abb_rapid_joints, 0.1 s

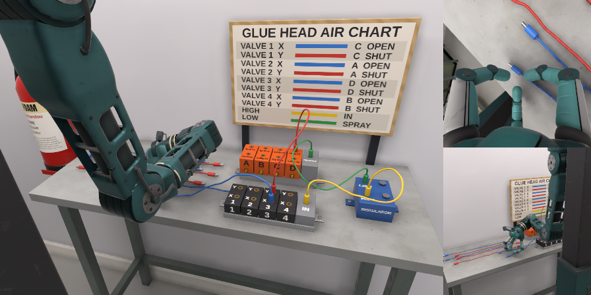R joints 5 5 90 69 -108 88, 371 138 30, -10 46 -88, 19 -86 -47, 28, tips 0 -22 137, 19 11 137, -20 11 136. Torso joints 766. Base. Camera -189 -326 534, 80 35 -48, 37 -93 -5
MoveAbsJ [5.2,5.1,89.6,68.5,-108.1,87.7], vmax, fine, tool0;
g_MoveTo 28.1;
Set_thumb [0.0,-22.0,136.8];
Set_index [19.2,11.1,136.6];
Set_middle [-19.7,11.4,136.5];
Set_torso [766.1];
Set_base [0.0,0.0,0.0];

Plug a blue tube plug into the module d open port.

MoveAbsJ [3.3,5.4,88.5,66.7,-107.2,87.0], vmax, fine, tool0;
g_MoveTo 25.0;
Set_thumb [0.0,-20.5,135.8];
Set_index [17.2,9.6,135.6];
Set_middle [-17.2,9.9,135.5];
Set_base [-0.1,0.0,0.0];
